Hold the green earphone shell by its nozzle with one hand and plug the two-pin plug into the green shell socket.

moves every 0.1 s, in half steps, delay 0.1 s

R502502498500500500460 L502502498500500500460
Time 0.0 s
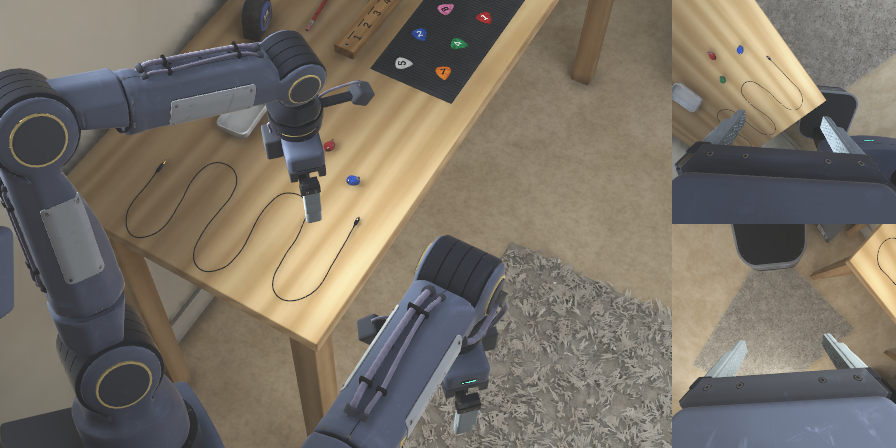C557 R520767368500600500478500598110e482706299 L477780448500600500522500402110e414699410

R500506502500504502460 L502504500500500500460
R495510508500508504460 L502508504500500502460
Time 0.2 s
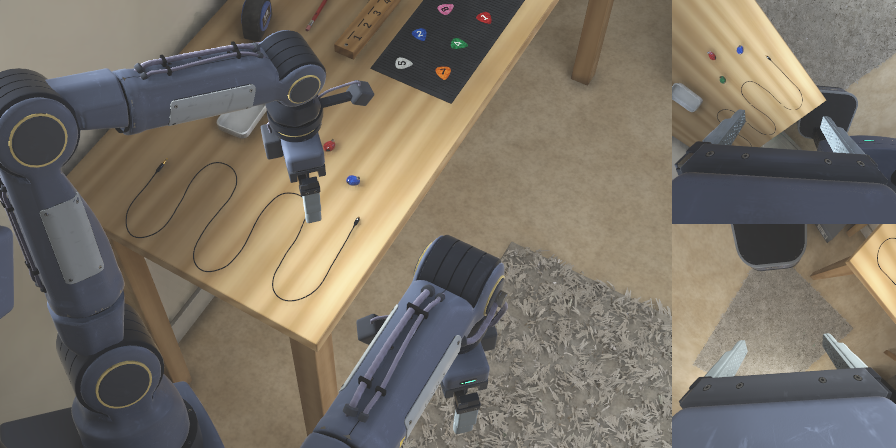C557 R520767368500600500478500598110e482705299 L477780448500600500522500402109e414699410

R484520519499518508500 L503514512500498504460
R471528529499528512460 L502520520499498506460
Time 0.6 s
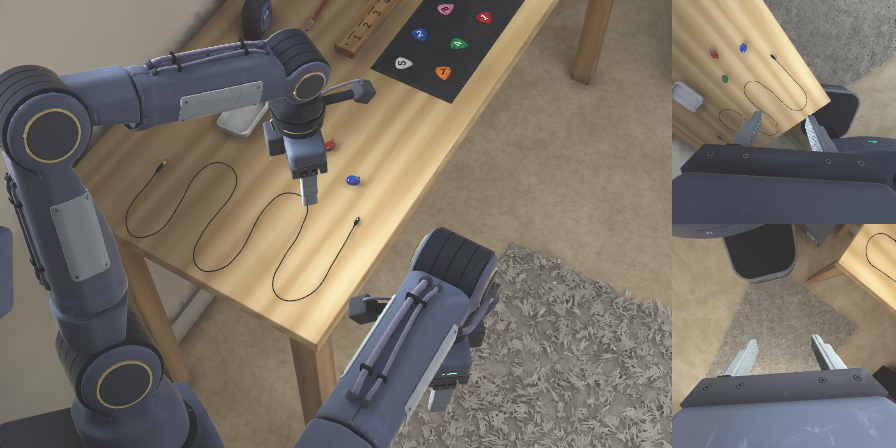C557 R515772374493600500495500600070e483707303 L477783451497600499523500403056e416699412

R449548570504552522460 L498538538497496510462
R449548576506554523464 L498540538499496510500
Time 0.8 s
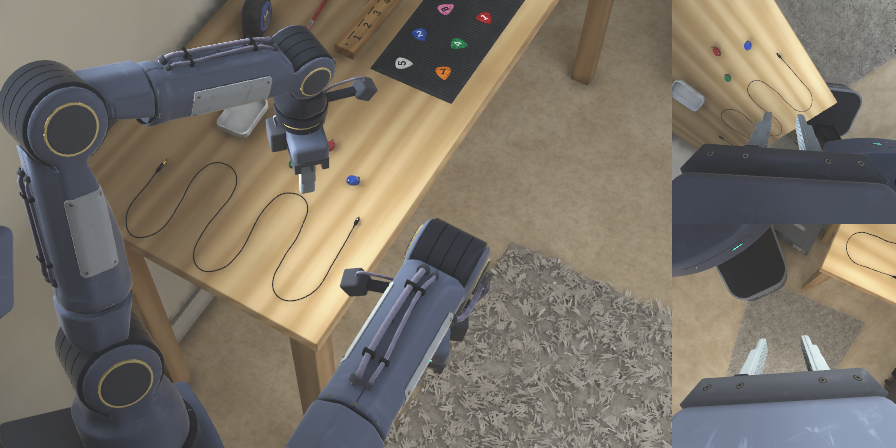C557 R509777381485599502514500599041e483709308 L476787456494600498525500403027e420700414

R452550580508556523500 L498538538499496510500
R454550586512556523500 L498538540497496510500
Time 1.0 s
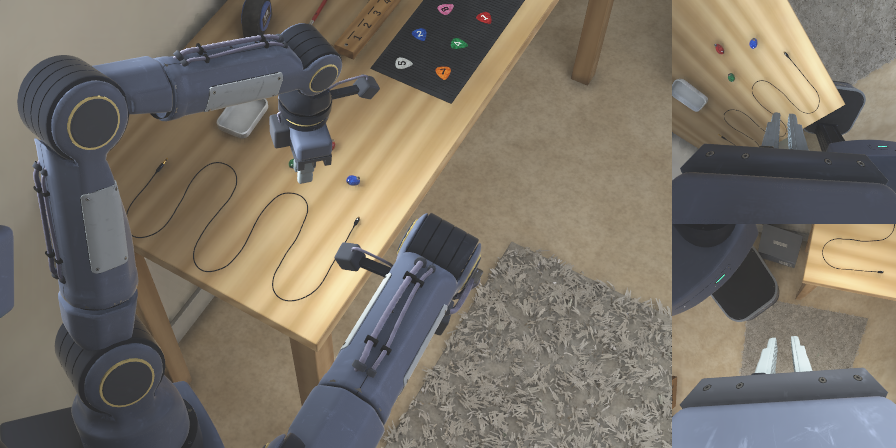C557 R503782390478597508534500594013e484711313 L476791460490599497527500404011e425701417

R460548589514554521500 L498538538497496510500
R463548593516556520500 L498540538499496510500
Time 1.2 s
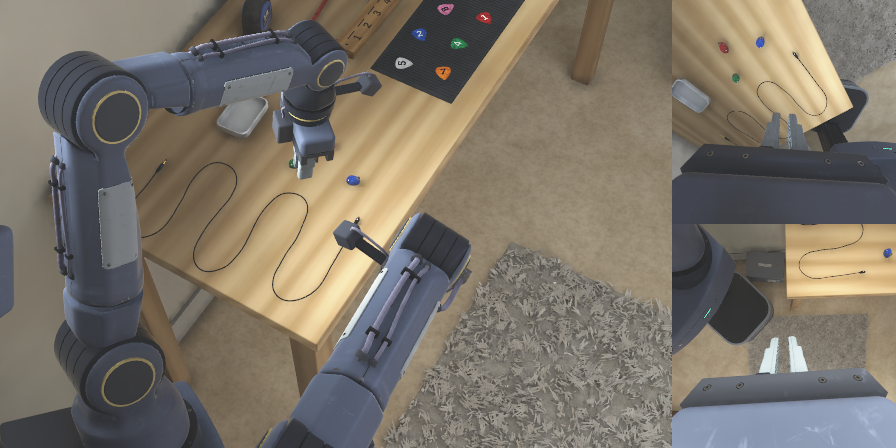C557 R498787399472595517553500585013e485713317 L475795465487599496528500404011e429703420

R469550596518556518500 L498538538499496510500
R475550596519556516500 L498538538497494510500
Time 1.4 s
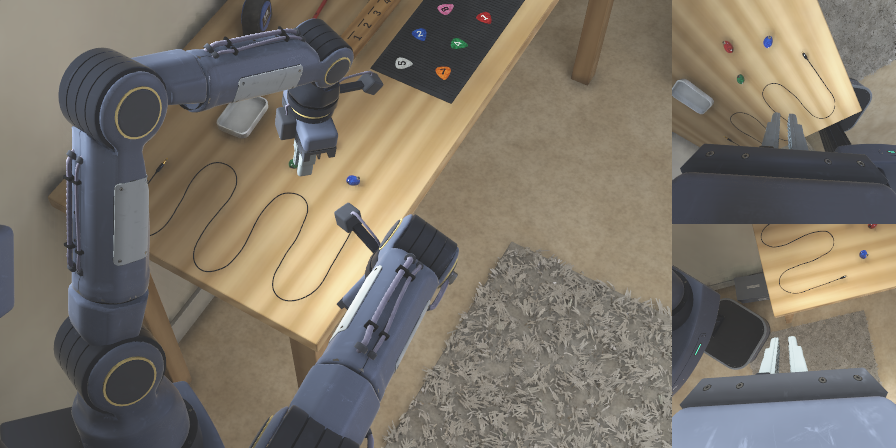C557 R494792410471591528570500572013e485716321 L475799469483598495529500404011e434706423

R481548595521556514500 L498538538497494508500
R487548595523554510500 L499538536497496508500
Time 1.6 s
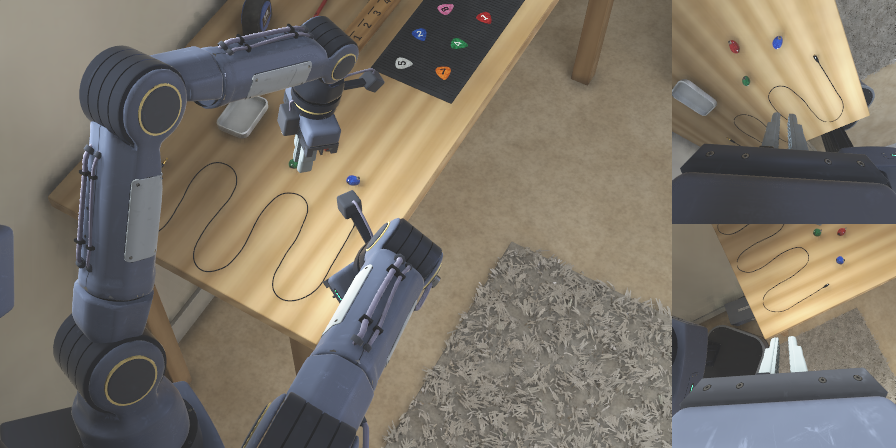C557 R491797420472588540583501556013e484718325 L474803473480598493532500405011e438709426

R495550596523556508500 L499538536497496510500
R501548593524556506500 L498540538499496510500
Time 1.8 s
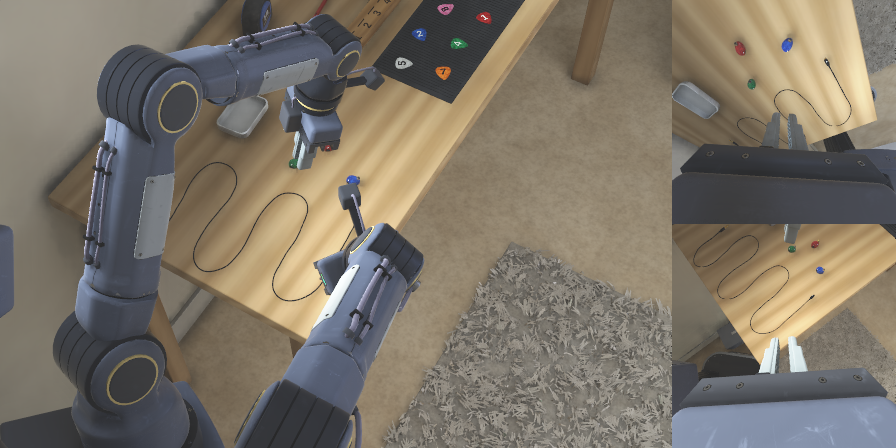C557 R490802431479583552593500538013e483720330 L474807477477597491533499406011e442712429

R506546587526556502500 L498540538499496510500
R510548583526558500500 L498538538497496510500
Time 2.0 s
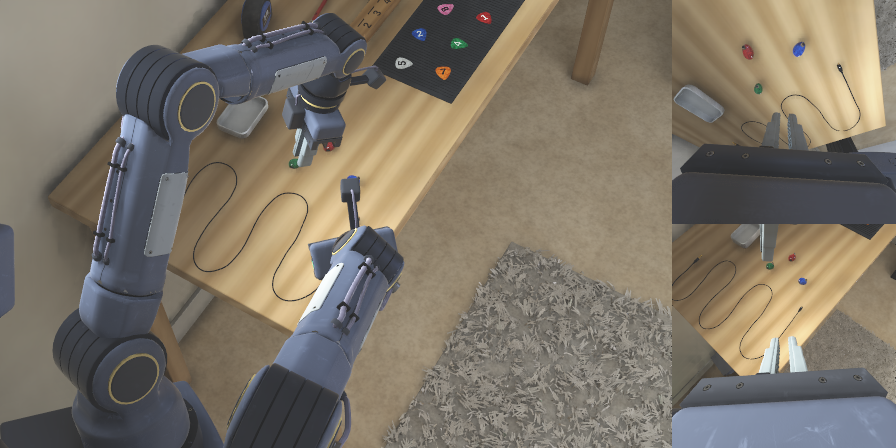C557 R490807441489578562598501518013e480723335 L474811482473596490535500406011e446716433

R515548578526556498500 L501538536497496510500
R519548574526556496500 L499538536497496510500
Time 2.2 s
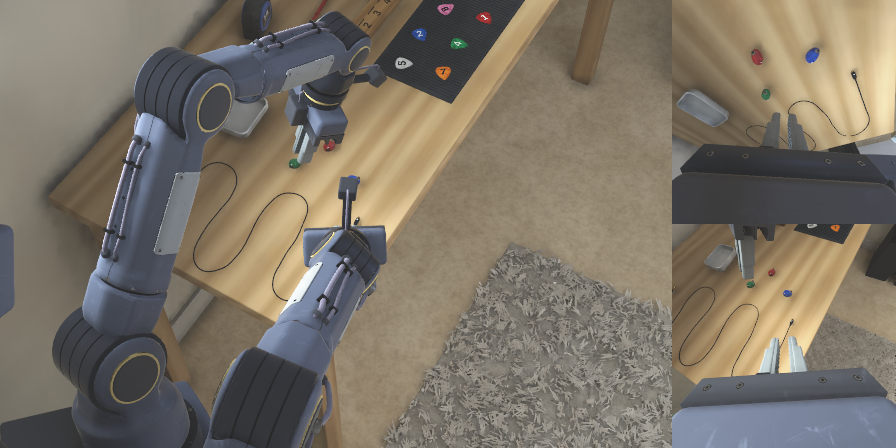C557 R490812450502572569600501497013e476727342 L473815486470595488536500407011e449721436

R520546562523552494500 L501536532497496508500
R518536548519544492500 L499530528497496506500
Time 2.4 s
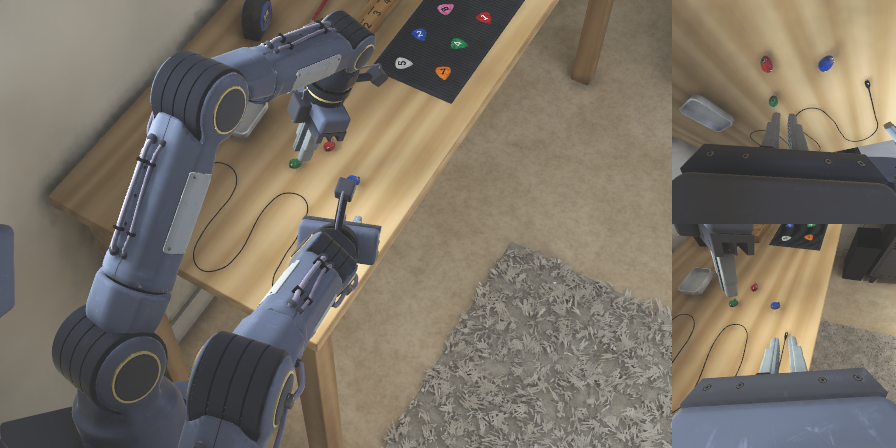C557 R492818458517566573597501476013e468732350 L473819490467593487537500407011e453726440

R515524532515532493500 L500522520499498506500
R510514517511520495500 L501514512
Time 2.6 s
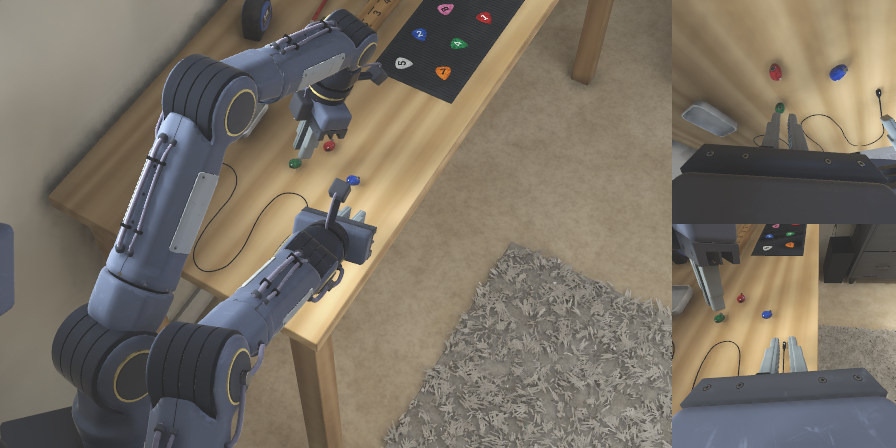C557 R494822463530561573593500462013e456739357 L473822493465593485539500408011e455731442

R508508505506510497500 L504508504500500502500
R504504498
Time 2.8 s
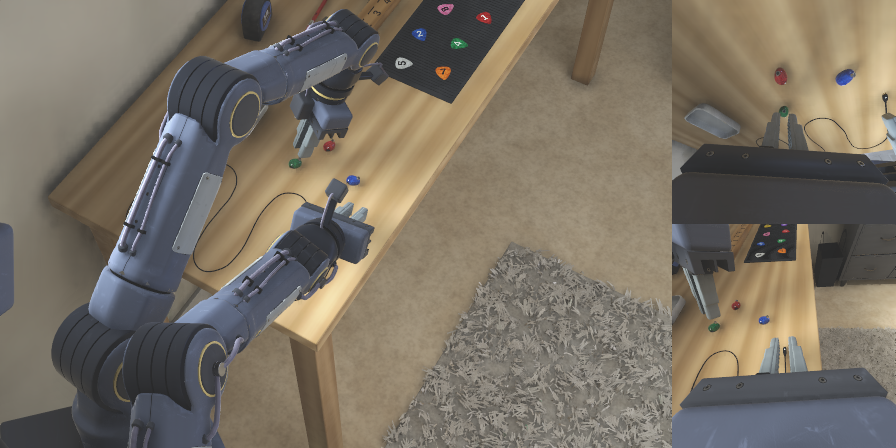C557 R494823465535558573590501457013e449744361 L473823494464592485539500408011e456733443

R507504495500502498500
hold
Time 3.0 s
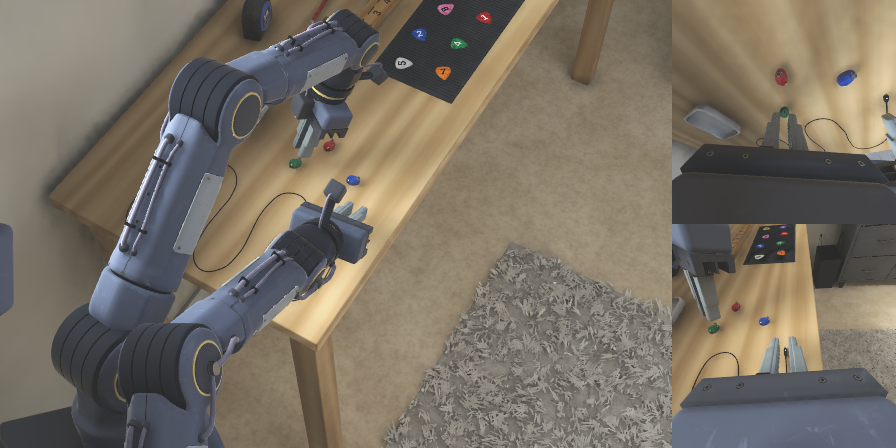C557 R494822465536557574590501456013e447745361 L473823494464592485539500408011e456734444

hold
R505502494
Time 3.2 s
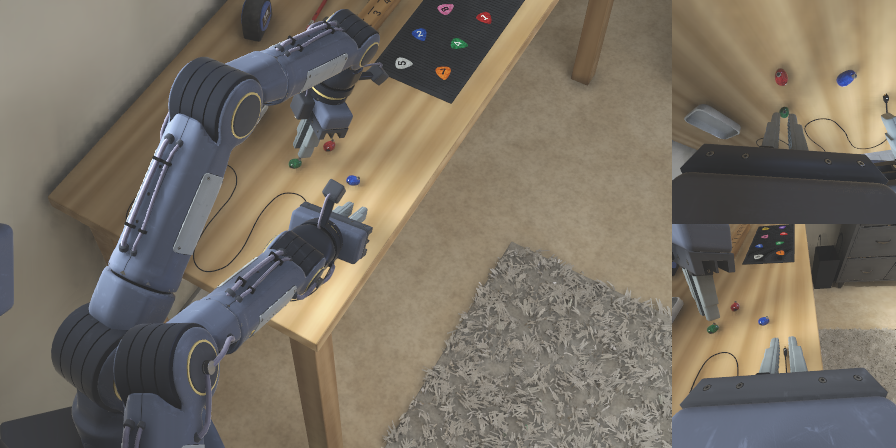C557 R494823465537557573590500455013e446746361 L473823494464592485539500408011e456734444

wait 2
L504502496
hold
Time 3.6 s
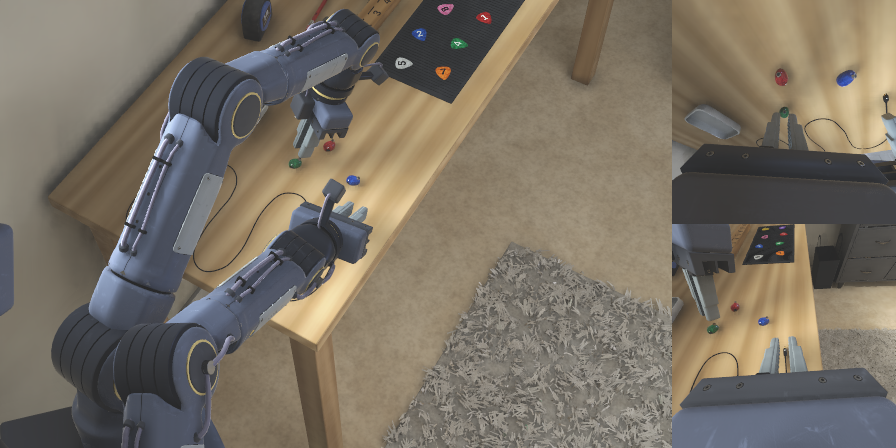C557 R494822465537557573590500455013e446745361 L473823494464592485539500408011e456733444

hold
hold
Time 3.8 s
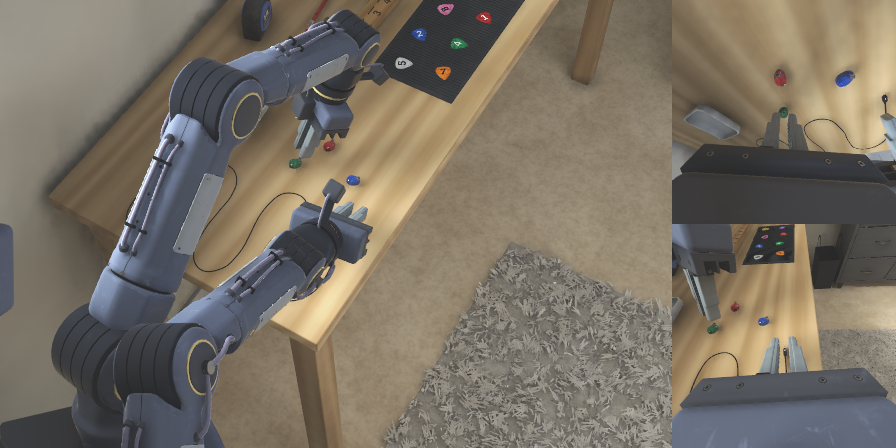C557 R494822465537557573590500455013e446745361 L473823494464592485539500408011e456733444

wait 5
R503510494 L502508498
R502516496 L502514498
R504520496 L502518498
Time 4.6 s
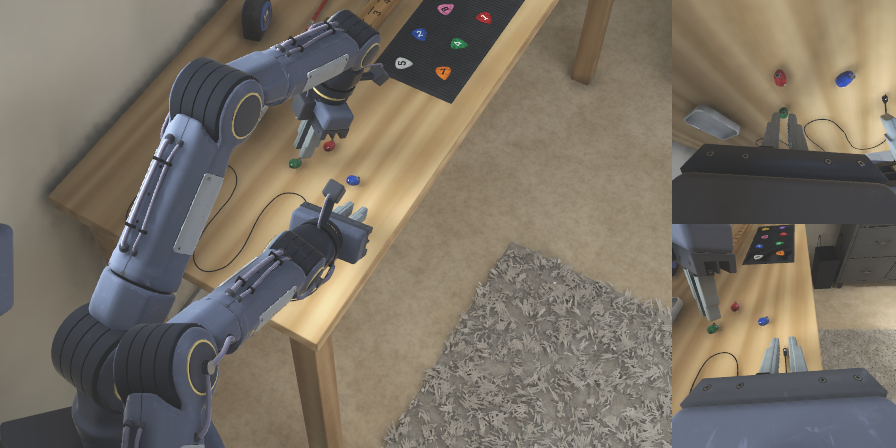C557 R494823465537557573590500456013e446746362 L473824494464592485539500408011e456734444

R505520494 L502518498
R505520492 L502518498
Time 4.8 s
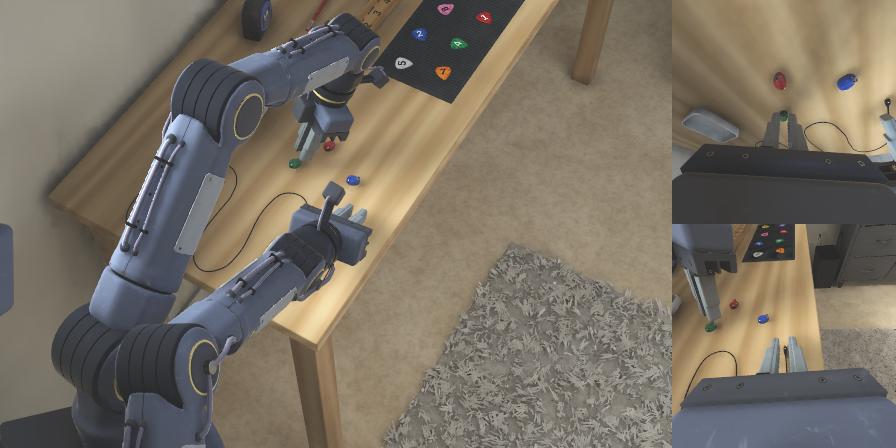C557 R494825465537557573590500455013e446747362 L473825494464592485539500408011e457735444

R505520492 L502516498
R505516494 L502512498
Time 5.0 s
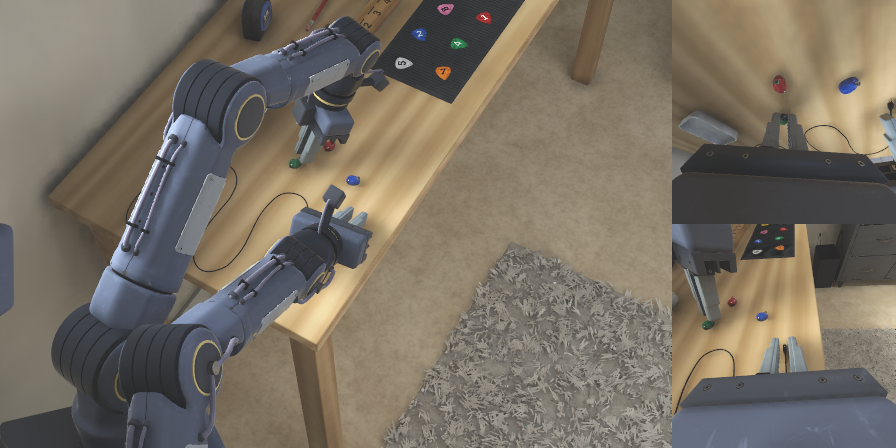C557 R494827465537557573590500455013e447748362 L473827494464592485539500408011e457735445

R505510494 L502508498
hold
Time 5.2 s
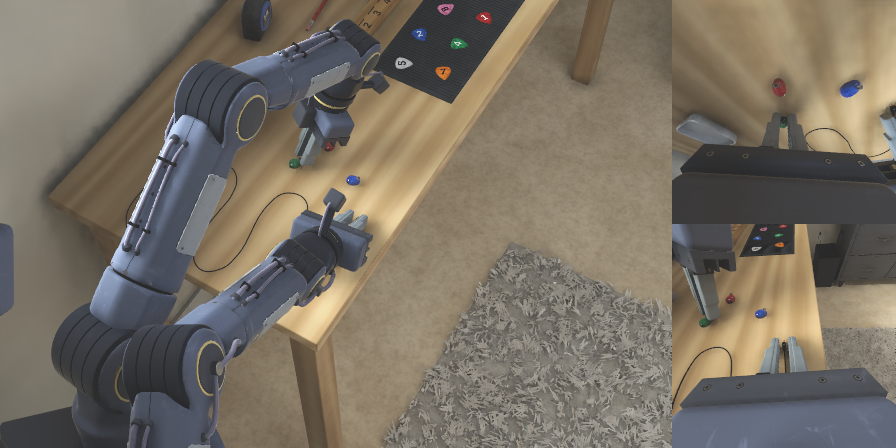C557 R494828465537557573590500455013e447749363 L473828494464592485539500408011e457736445

hold
hold
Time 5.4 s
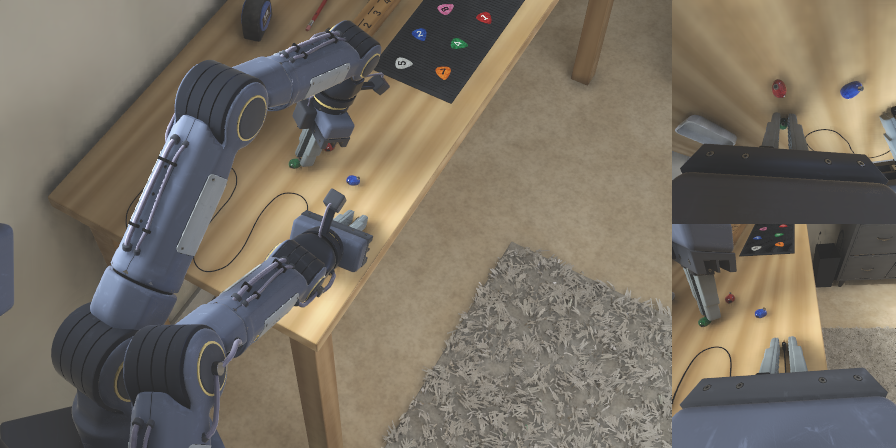C557 R494828465537557573590500455013e448749363 L473829494464592485539500408011e457736445

L502502498
hold
R505504494
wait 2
R504502498500500500487 L502502498500500500489
hold
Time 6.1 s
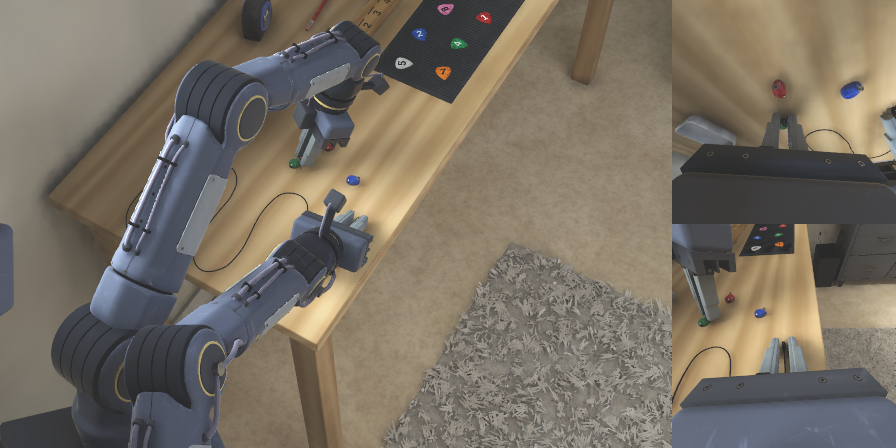C557 R494828465537557573590500456013e448749363 L473829494464592485539500408011e457736445

hold
hold
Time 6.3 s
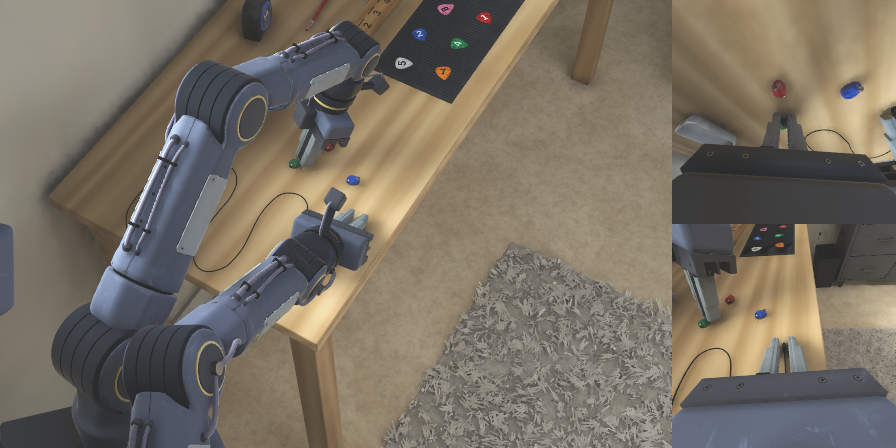C557 R495828465537557573590500456013e447749363 L473829494464592485539500408006e457736445

hold
hold
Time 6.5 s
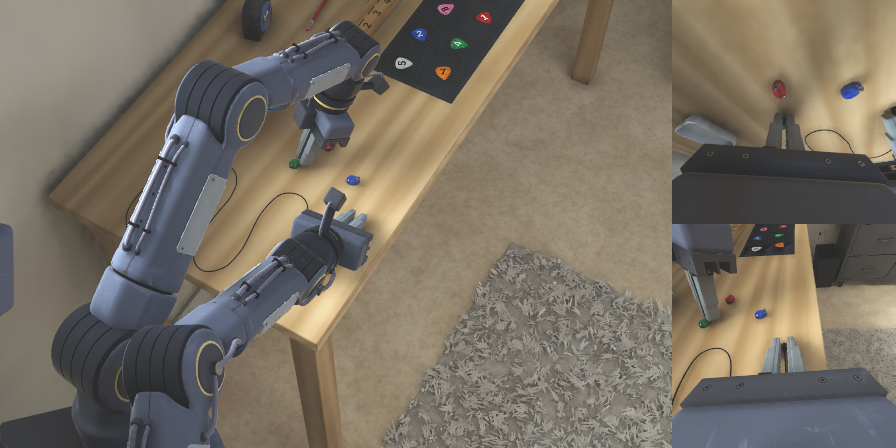C557 R495828465537557573590500456006e447749363 L473829494464592485539500408005e457736445

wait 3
R505504492
R505506490
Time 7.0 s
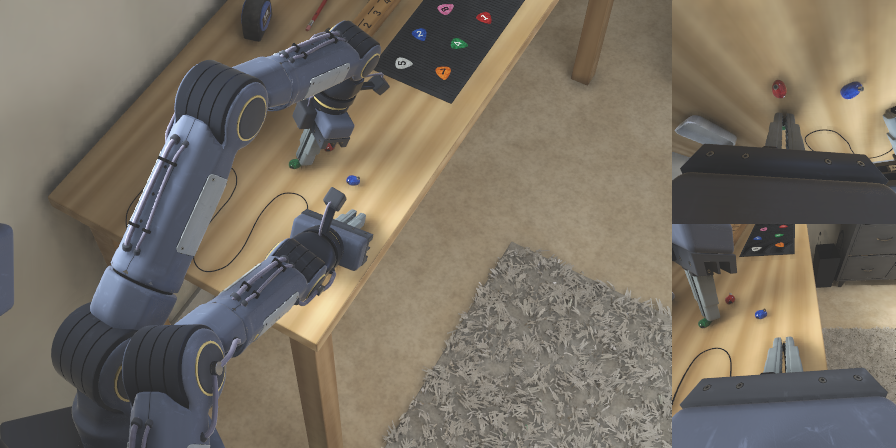C557 R494828465537557573590500456005e447749363 L473829494464592485539500408005e457736445

hold
hold
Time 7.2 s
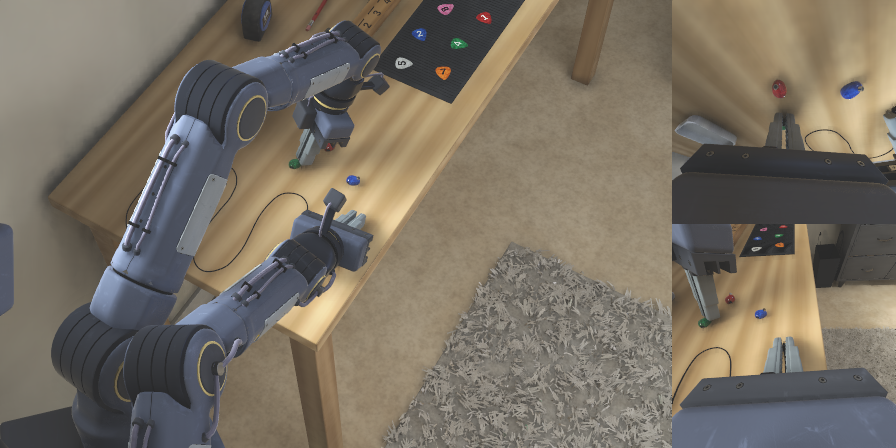C557 R495828465537557574590500456005e448749363 L473829494464592485539500408005e457736445

R505504492 L502496498
R505502492 L502490498
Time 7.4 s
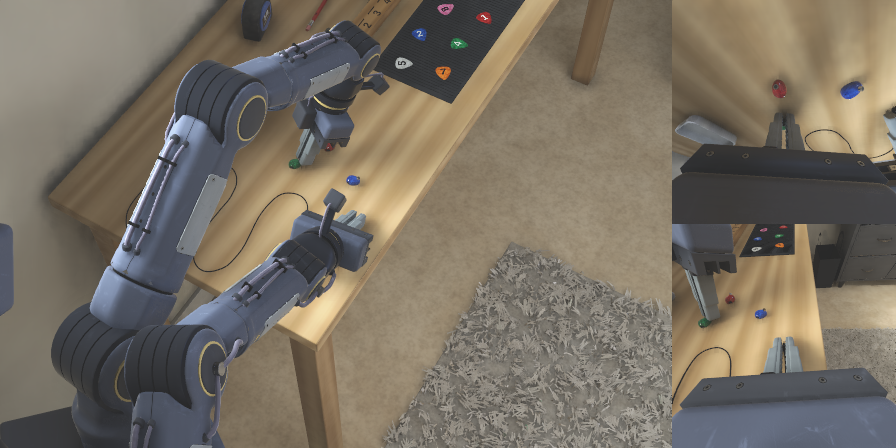C557 R495828465537557574590500456005e448749363 L473829494464592485539500408005e457736445

R505498492 L502484498
R505496492 L502482496
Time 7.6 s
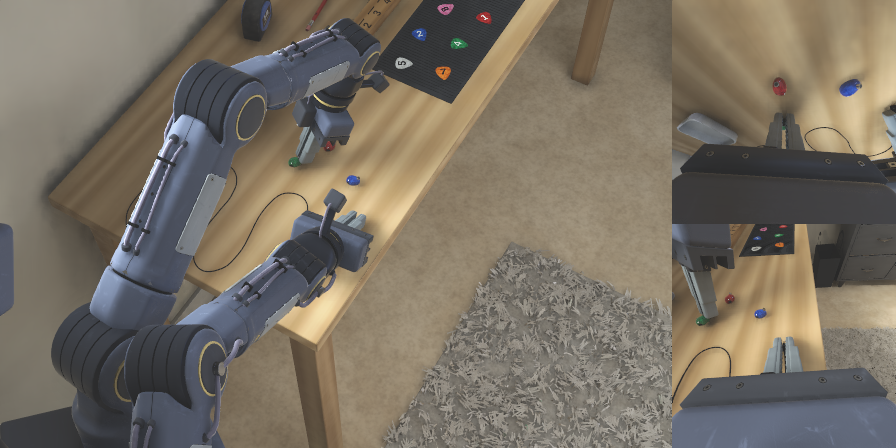C557 R495828465537557573590500456005e448749363 L473827494464592485539500408005e457736445

R505494494 L502484498
L502488498
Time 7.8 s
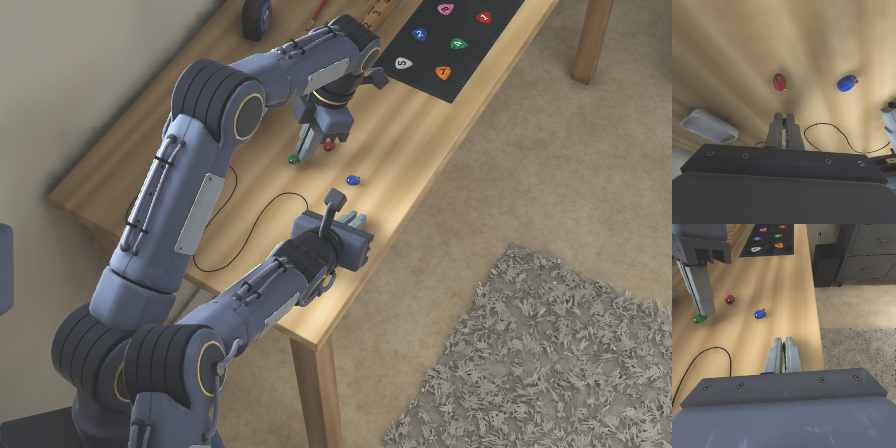C557 R495827464537557573590500456005e448748362 L473825494464592485539500408005e457735444

hold
R503502494
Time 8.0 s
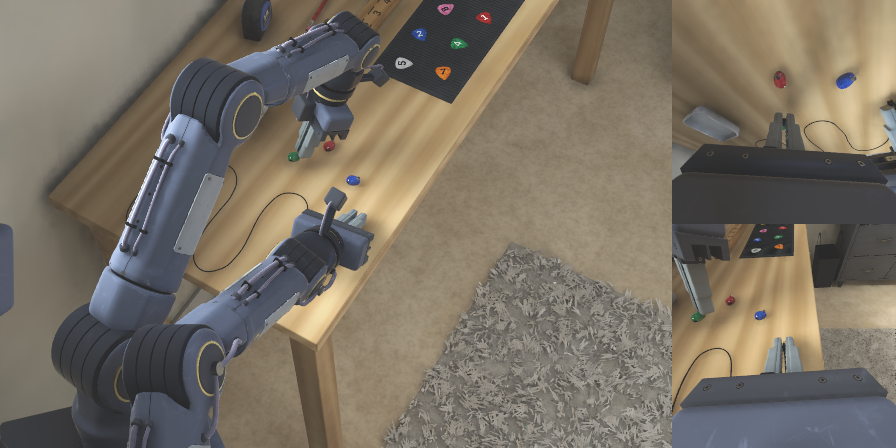C557 R495827464537557573590500456005e448748362 L473824494464592485539500408005e456734444

hold
hold
hold
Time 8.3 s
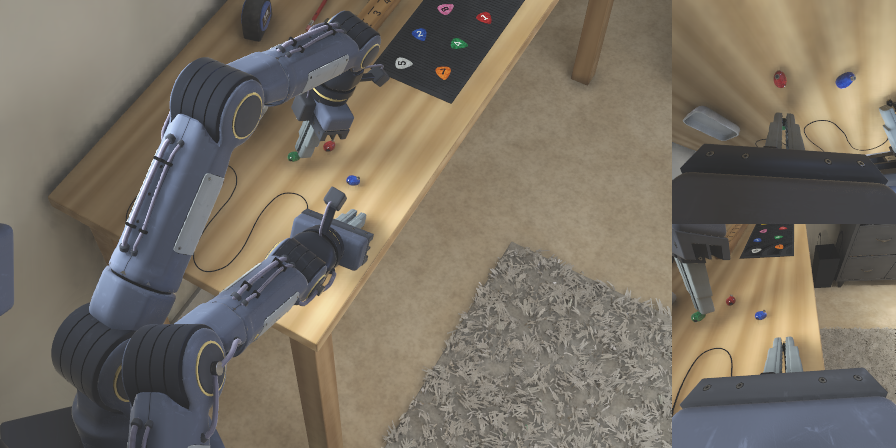C557 R495827464537557573590500456005e448747362 L473824494464592485539500408005e456734444

hold
R505502494500498502500 L509498493500498500500
L517496488
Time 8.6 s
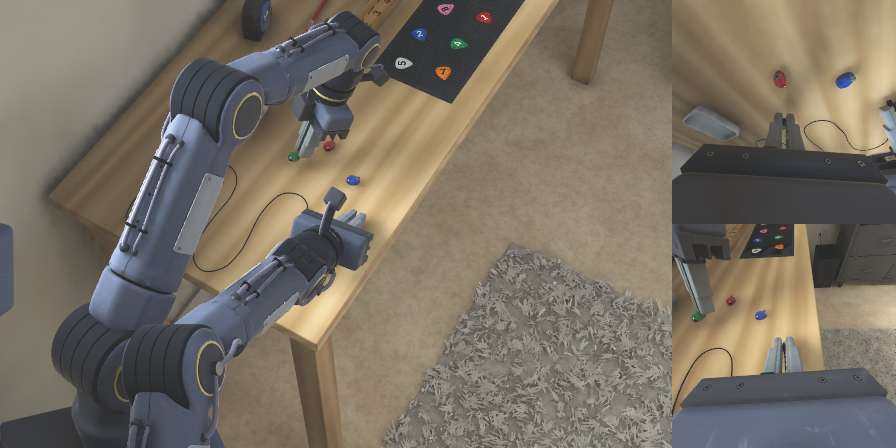C557 R495827464536557573590500456005e448747362 L473824494464592485539500408005e456734444

R507504493500496500500 L532492481500496500500
R505506492500492500500 L545492472500494500500
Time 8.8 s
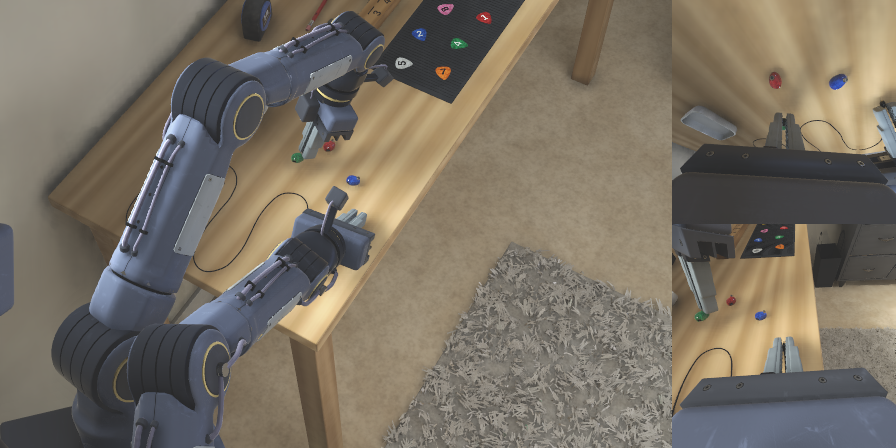C557 R495826464535558574590500457005e449747362 L475823493464592484540500408005e457734443

R509506491500490500500 L558494461500494502500
R507504493500488500500 L568500456500492502500
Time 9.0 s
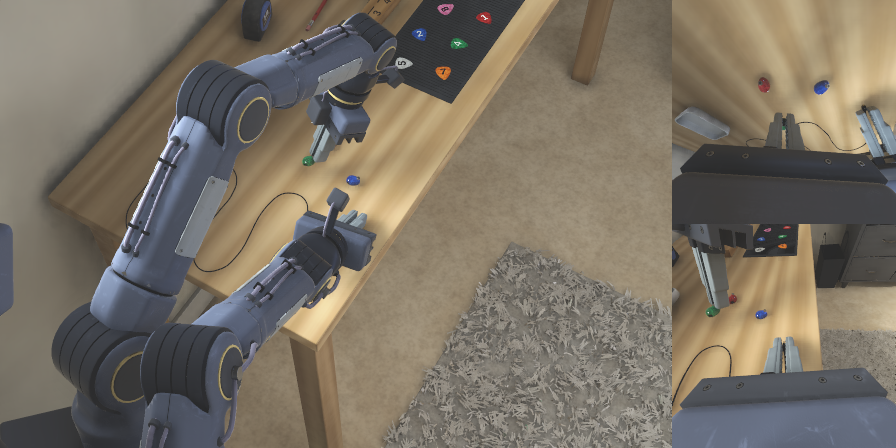C557 R495827464533557575592500460005e453746361 L480822490465592484542500409005e459734442

R507504493500488500500e543502492 L575508453500492500500
R505504492500488502500e545504490 L573514453500492500500
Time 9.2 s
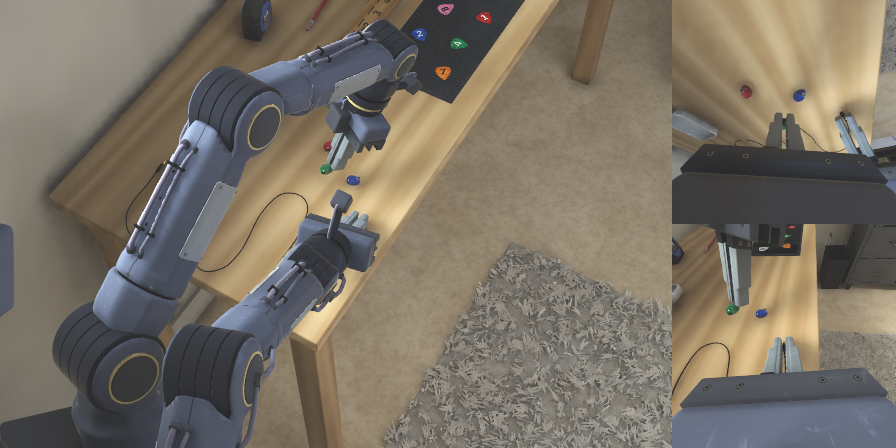C557 R495827464530557576593499464005e459745359 L488822485465592483545500411005e462735441

R507504493502488502500e539508492 L564522458500492500500
R505504492502486500500 L551526467500494498500
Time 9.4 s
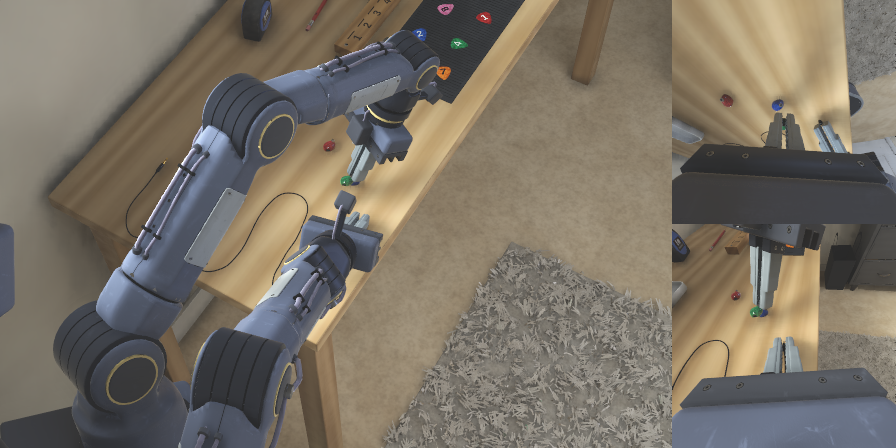C557 R496827463527557577595500468005e466744357 L496823480465592482547500412005e466737439

R505504494500488500500 L538528475500496498500
R506504497500490500500 L526524484500496500500
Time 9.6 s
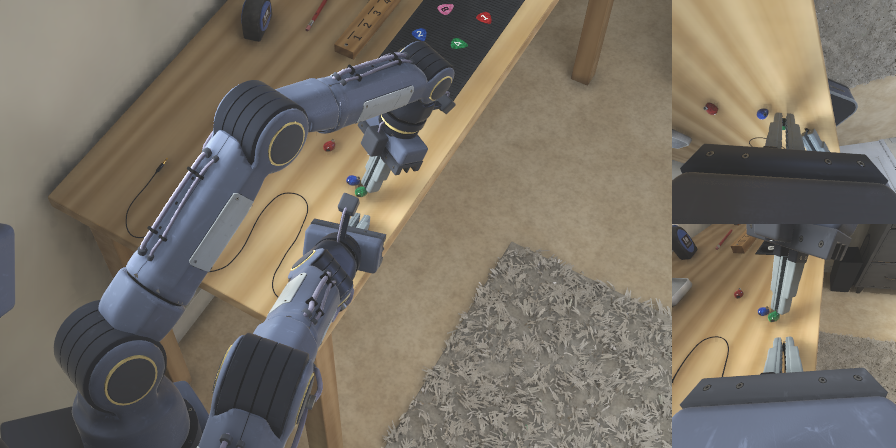C557 R496827463523557579596500472005e472745355 L501826477466592481549500413005e469739438

R506506503502492500500 L513518493
R507506509502494500500 L504510496
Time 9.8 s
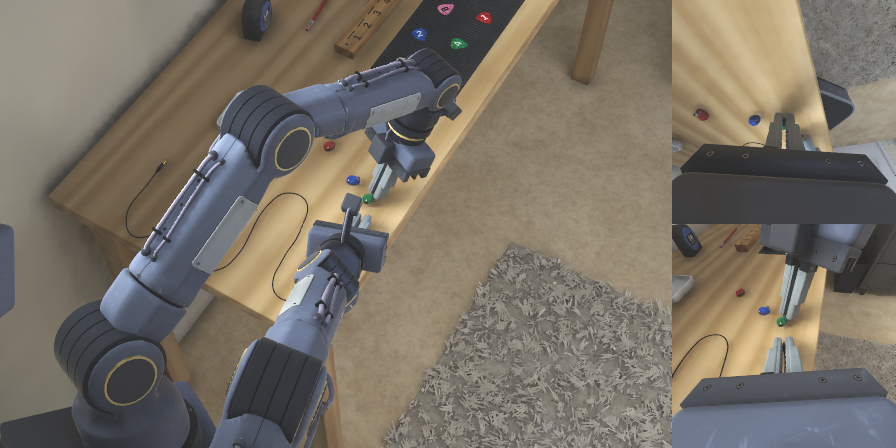C557 R497827463520557580597500476005e476745354 L503828476466592481550500414005e471741438

R509506515
R506506517 L500504498
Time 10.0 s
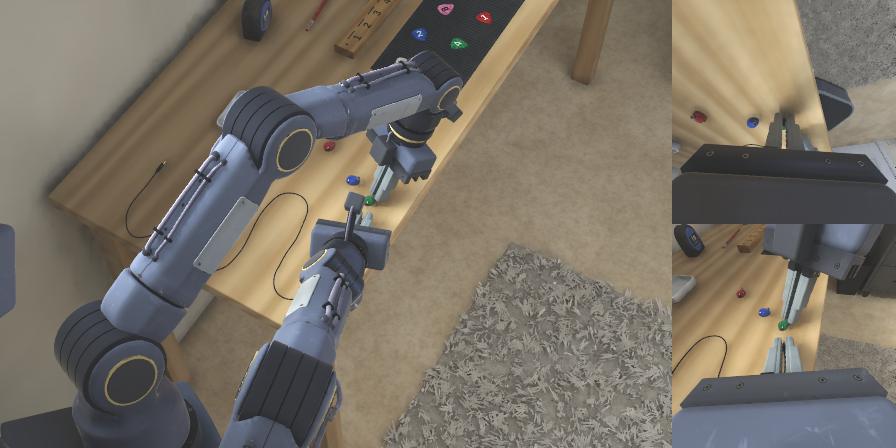C557 R497827465519556580597500477005e478747354 L503829476466592480551500414005e471742438

R505504515
R503504510
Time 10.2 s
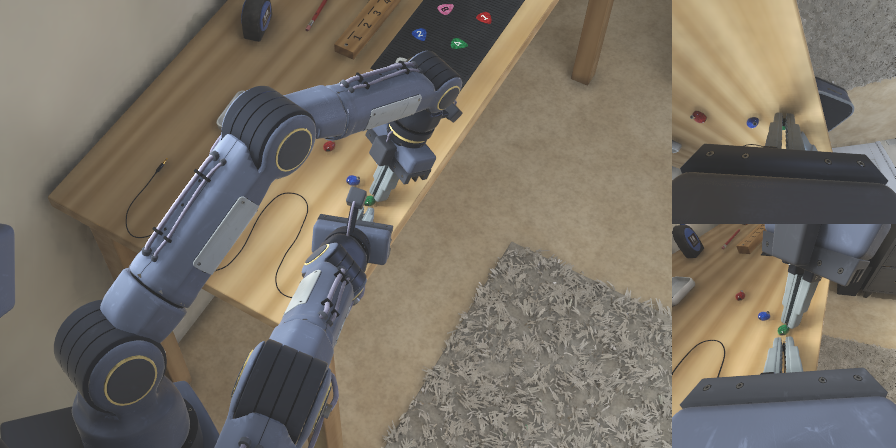C557 R498827467519556580597500478005e476749355 L503829475466592480551500414005e471742438

hold
R504504498
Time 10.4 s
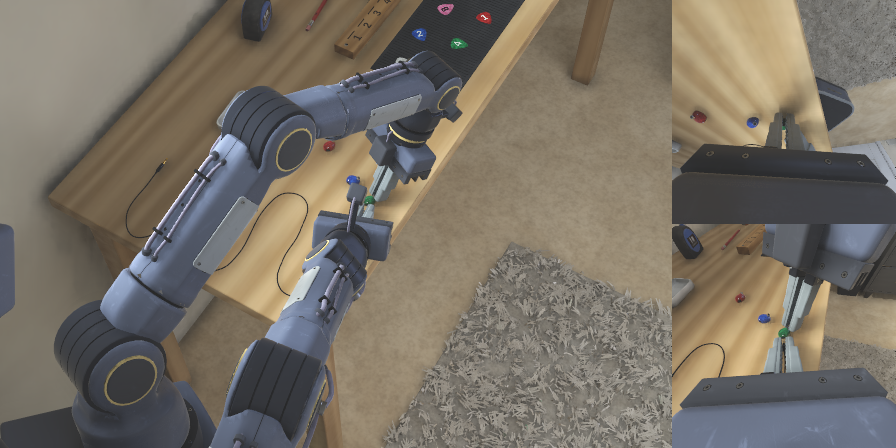C557 R498827469519556580597500477005e475750356 L503829475466592480551500414005e471742438

hold
hold
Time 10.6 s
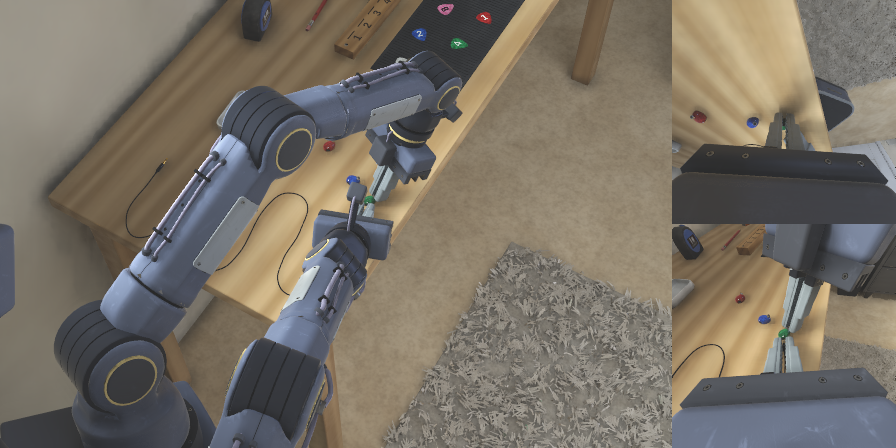C557 R498827469519556580597500477005e475750357 L503829475466592480551500414005e471742438

R502504496
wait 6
R502504496
R500504498
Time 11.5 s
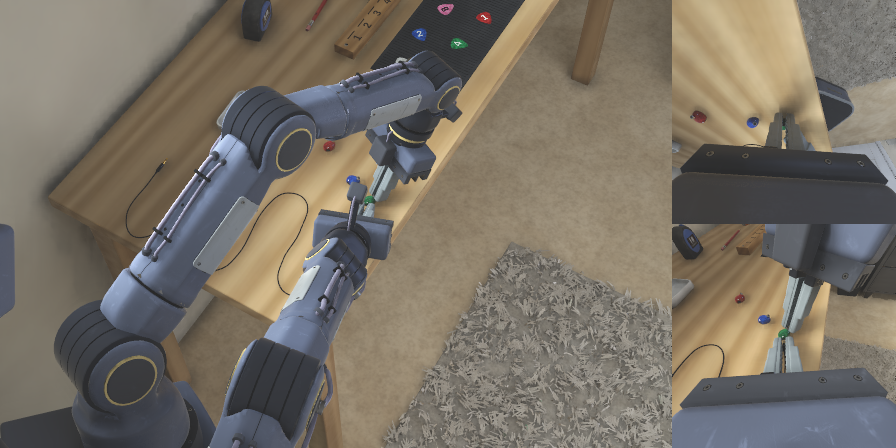C557 R498828469519556580597500477005e475751357 L503829475466592480551500414005e471742438

hold
R502504498
